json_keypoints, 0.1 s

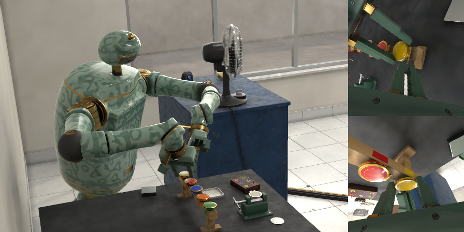R 497 -269 89, -1 51 -86, -100 -3 -1, 40. L 508 -223 87, 5 -74 -67, -44 59 -68, 7. Camera 1091 -1822 832, -35 88 -31, 93 35 -6
{"right": {"points": [498.0, -329.4, 192.7, 526.8, -267.7, 89.5, 466.9, -269.4, 89.1]}, "left": {"points": [502.8, -134.3, 167.1, 502.5, -215.1, 77.3, 514.4, -231.2, 95.9]}}

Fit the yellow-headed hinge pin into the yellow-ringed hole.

{"right": {"points": [498.4, -329.5, 192.9, 526.3, -267.7, 89.7, 468.5, -269.3, 89.3]}, "left": {"points": [520.5, -131.1, 159.2, 503.1, -216.4, 75.4, 515.6, -233.2, 94.8]}}
